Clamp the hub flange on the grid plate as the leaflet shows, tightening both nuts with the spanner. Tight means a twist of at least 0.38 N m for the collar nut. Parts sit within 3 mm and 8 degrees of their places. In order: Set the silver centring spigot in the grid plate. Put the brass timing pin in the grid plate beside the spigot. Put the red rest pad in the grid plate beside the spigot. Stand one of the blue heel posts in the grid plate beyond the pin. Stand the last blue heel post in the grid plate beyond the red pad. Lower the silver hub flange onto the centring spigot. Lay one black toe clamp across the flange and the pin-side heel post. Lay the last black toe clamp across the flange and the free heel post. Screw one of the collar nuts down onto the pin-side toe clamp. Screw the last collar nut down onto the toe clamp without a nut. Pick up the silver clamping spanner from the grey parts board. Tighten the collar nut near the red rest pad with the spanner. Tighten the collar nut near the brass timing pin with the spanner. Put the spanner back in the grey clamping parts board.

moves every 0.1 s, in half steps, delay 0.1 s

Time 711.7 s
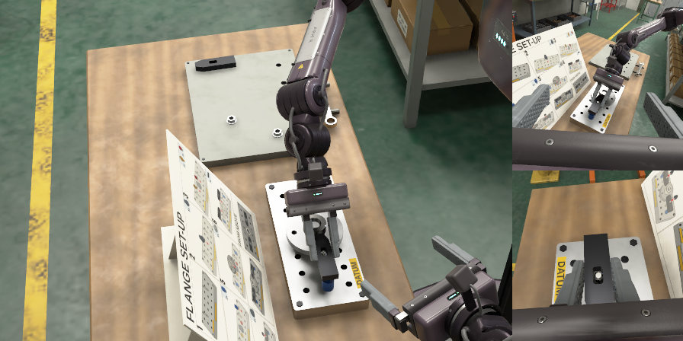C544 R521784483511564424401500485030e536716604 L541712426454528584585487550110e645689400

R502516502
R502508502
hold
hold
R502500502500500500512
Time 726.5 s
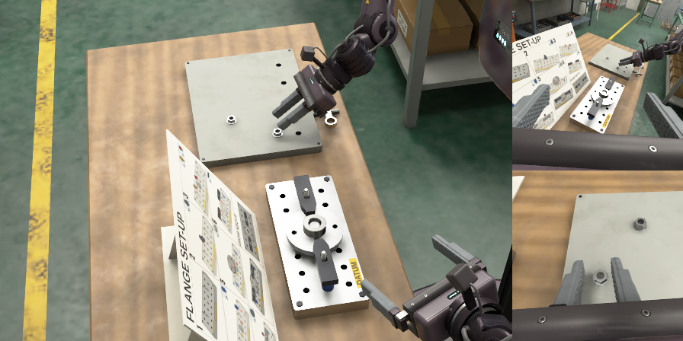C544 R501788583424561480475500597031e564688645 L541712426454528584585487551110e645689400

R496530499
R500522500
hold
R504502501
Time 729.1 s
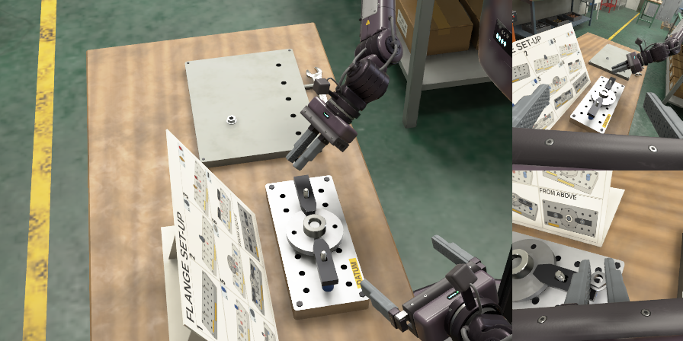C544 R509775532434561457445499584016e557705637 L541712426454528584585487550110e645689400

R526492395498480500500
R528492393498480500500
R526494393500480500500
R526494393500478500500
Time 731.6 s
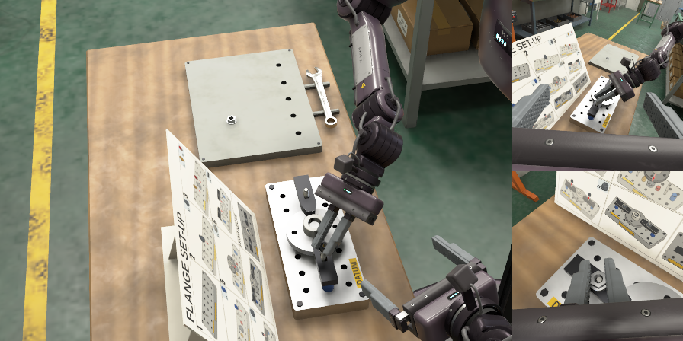C544 R518778484450562439423500564016e549728607 L541712426454528584585487550110e645689400

hold
R500500500
R502498500
R504498503
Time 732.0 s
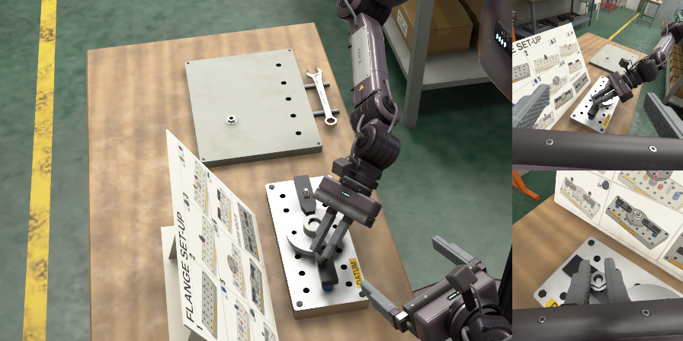C544 R518779483450562439422500563016e549728606 L541712426454528584585487550110e645689400

R503500505
R503500507
R499500506
hold
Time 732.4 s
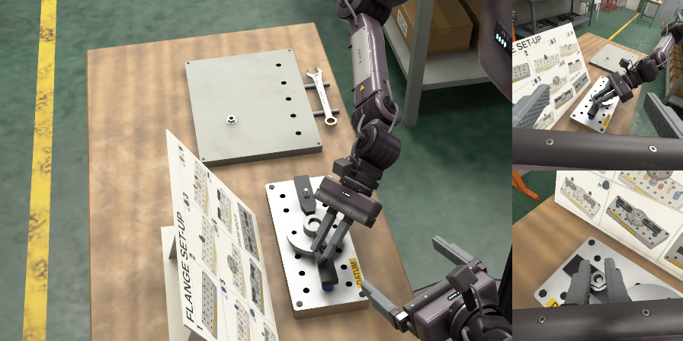C544 R518779484450561439422500563016e549728606 L541712426454528584585487550110e645689400

R500502502
R500502500
R502500500
R504498503
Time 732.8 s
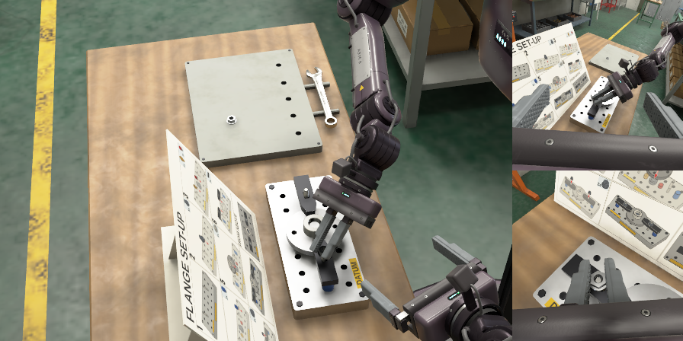C544 R518779484450562439422499563016e549729606 L541712426454528584585487550110e645689400

R504500503
R502502502
hold
hold
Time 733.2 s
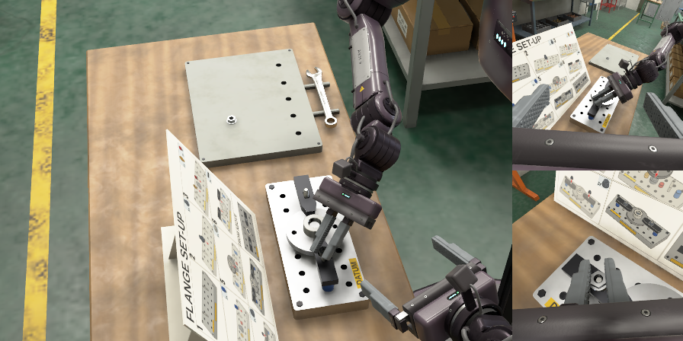C544 R518780484450562439422499563016e549729606 L541712426454528584585487550110e645689400

hold
R501502504
R501504504
hold
hold
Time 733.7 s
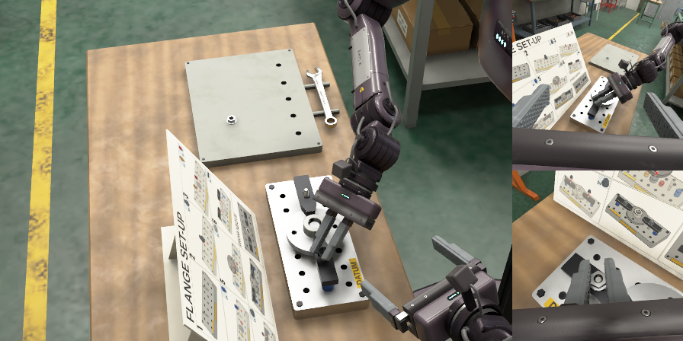C544 R518780484450562439422499563016e549729606 L541712426454528584585487550110e645689400

hold
hold
R502498502498500500517
hold
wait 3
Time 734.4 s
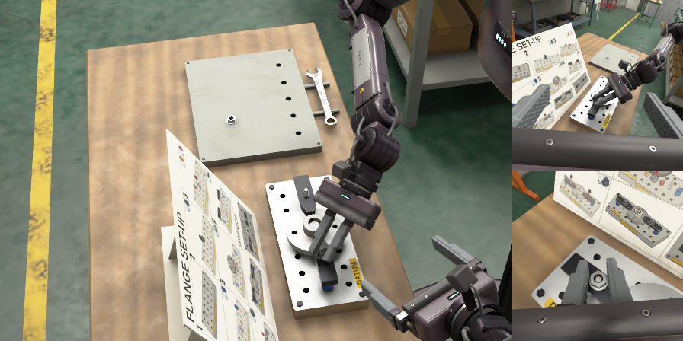C544 R518780484450561439422500563028e549729606 L541712426454528584585487550110e645689400

hold
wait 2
R504496503509488493500
R504494503520474487500
R503492505527464486500e457468481
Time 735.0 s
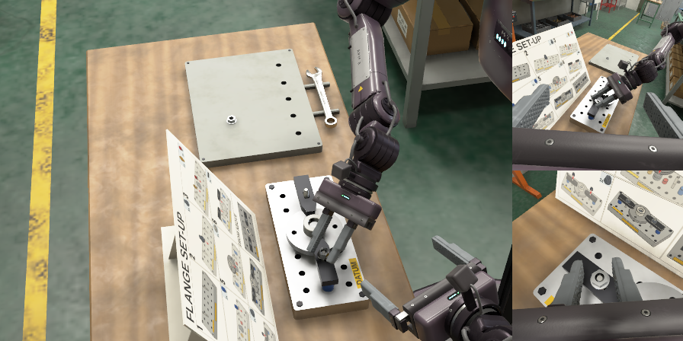C544 R518780483454564439420500560033e548728606 L541712426454528584585487550110e645689400

R505494505529456485500e435450463
R503496507533450485500e434446448
R505498509538440488500
R507498509544428493500
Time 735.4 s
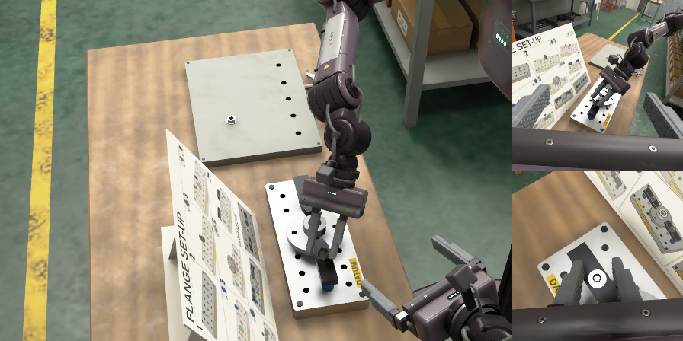C544 R519779484480580443405499532033e537719600 L541712426454528584585487551110e645689400

R507496509543422499500
R507498507542420503500e456434387
R507500507539418511500e461414384
R503500507536418516500e471394384
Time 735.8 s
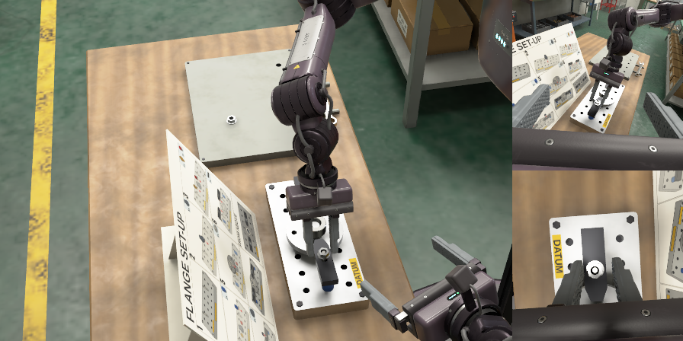C544 R520780485507594468403499476033e526708580 L541712426454528584585487550110e645689400

R501502508529420519500e487398396
R501502508523418520495e501404407
R502506511515416519500e509416424
R500506510508418513500
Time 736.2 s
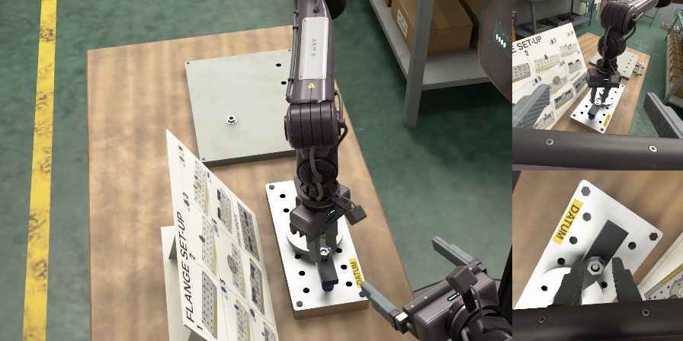C544 R521780485505600495436500423033e522686558 L541712425454528584585487550110e645689400

R501506508503434505500
R501506504500456500500
R502502502500478500472
R504500503500492500500
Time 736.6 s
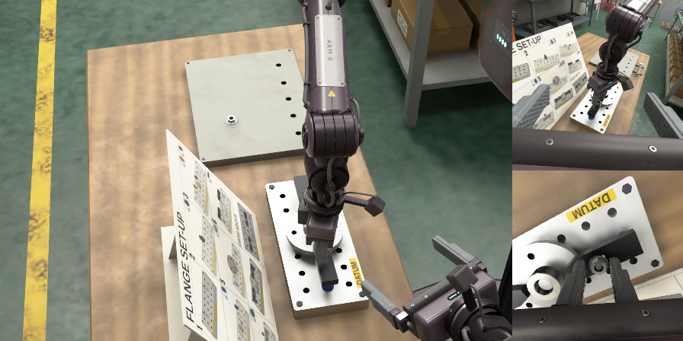C544 R520782487500600500483500402021e524678552 L541712426454528584585487550110e645689400

hold
R503500505500508500500
R503500505500550500500
R503500505500594500500
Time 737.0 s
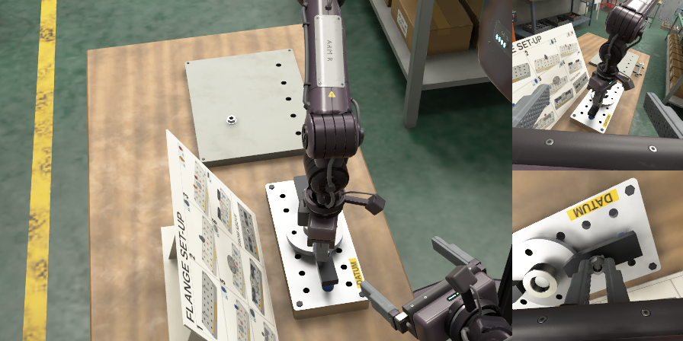C544 R520782486500600500477500403016e523679553 L541712426454528584585487550110e645689400

R503500505500612500500
R504500503500616500500
R504500503500616502500
R502500502500614502500
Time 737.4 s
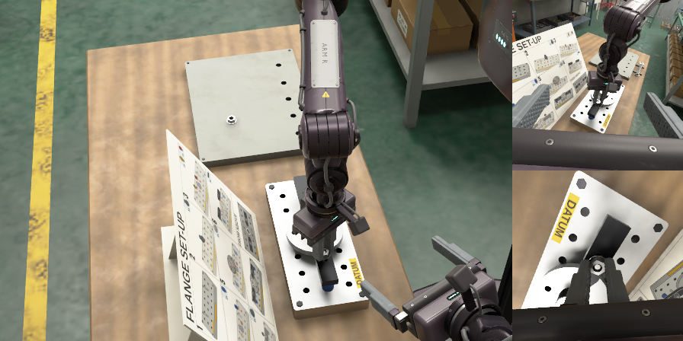C544 R520782487500600500418501443016e523685555 L541712426454528584585487550110e645689400

R502500502500614502500e503510496
R502500502500614502500e501496492
R500500502500614502500e502504498
R500500502500614502500e503502496
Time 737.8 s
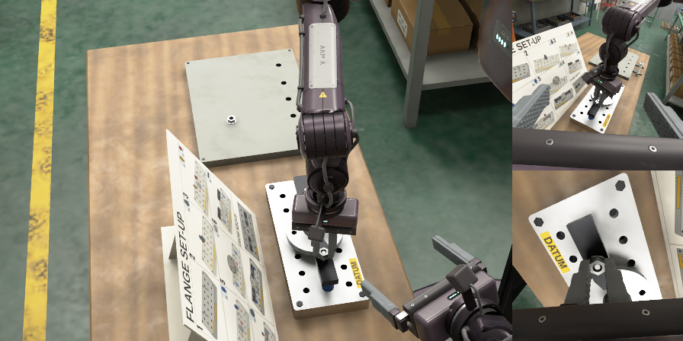C544 R521782487500600500403500525016e523687556 L541712426454528584585487550110e645689400

R500500502500616502500e503502494
R500500502500616502500e503500496
R498500502500614502500e501498492
R497500504500614502500e501502492
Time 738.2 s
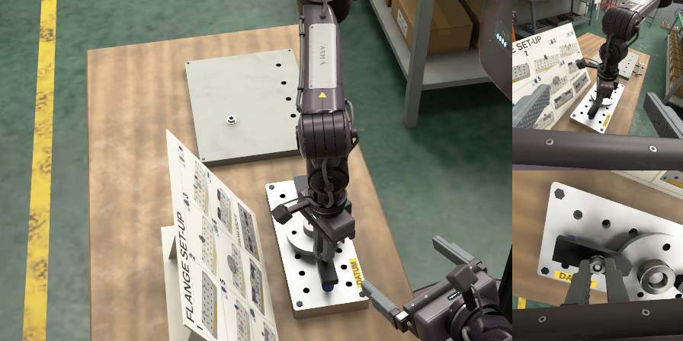C544 R521782486501600500468500595016e523688556 L541712426454528584585487550110e645689400

R497500504500614502500e501502492
R497500504500614502500e503504494
R497500506500614502500e503502496
R497500506502616500500e503494494
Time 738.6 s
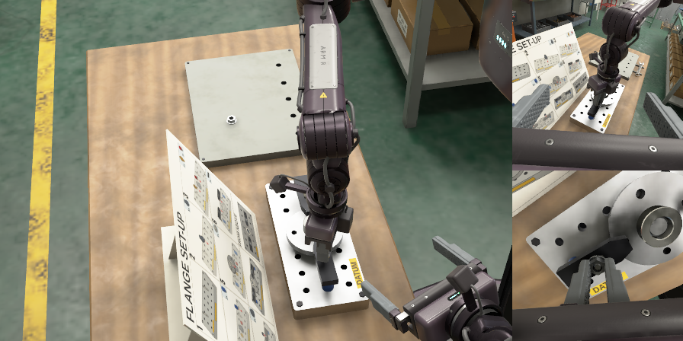C544 R521782486500600500541500591016e523688556 L541712426454528584585487551110e645689400

R499500506502616500500e503498494
R499500508502614500500e501498492
R499500508502614500500e503502496
R501500508502614500500e503502494
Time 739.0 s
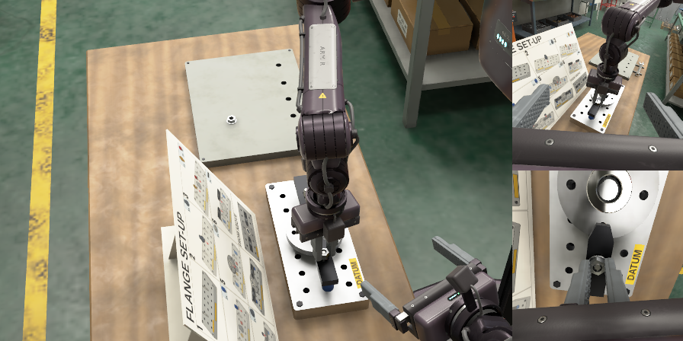C544 R521782486500600500599500516016e523688556 L541713426454528584585487550110e645689400

R501500508500614500500e501500492
R501500508500606500510e501500494
R503500509502566500500
R503500507502524500500
